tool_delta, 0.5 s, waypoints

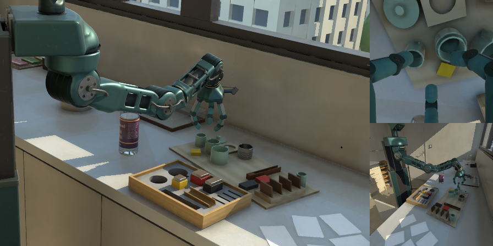R 129 691 1861, 0 100 0, -16 0 -99, 54, tips 0 -36 152, 30 18 152, -31 18 152. Base. Camera 1663, 2 35 94, 100 -7 0

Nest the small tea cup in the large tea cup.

R475476493500499491503t500500500i500500500m499500500
